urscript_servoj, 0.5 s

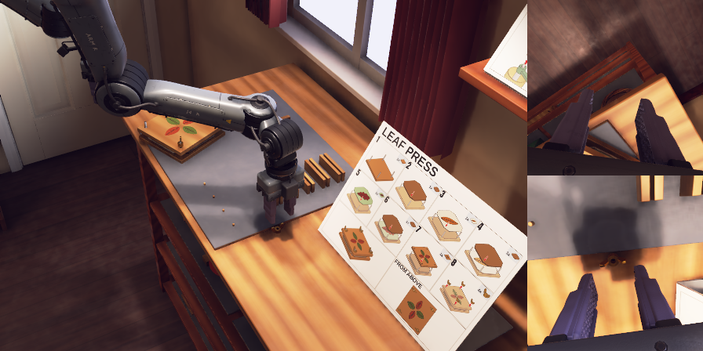R joints 7 -5 28 79 47 -79 8, 376 -427 65, 0 -1 -100, 99 14 0, 40. L joints -37 28 -42 122 28 -76 -20, 118 151 109, 0 0 -100, 65 76 0, 46. Torso joints 765. Base. Camera -77 -1310 1024, 32 69 -65, 91 -42 1
servoj([0.1137, -0.0905, 0.4951, 1.3855, 0.8204, -1.3817, 0.1326]) # right
rq_move(146) # right
servoj([-0.6380, 0.4895, -0.7273, 2.1348, 0.4972, -1.3307, -0.3518]) # left
rq_move(131) # left
set_torso([0.765])
set_base([0.000, 0.000, 0.0000])

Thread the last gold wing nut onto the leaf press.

servoj([0.1214, -0.1027, 0.5186, 1.3663, 0.7964, -1.3503, 0.1302]) # right
servoj([-0.6383, 0.4891, -0.7264, 2.1348, 0.4968, -1.3311, -0.3522]) # left
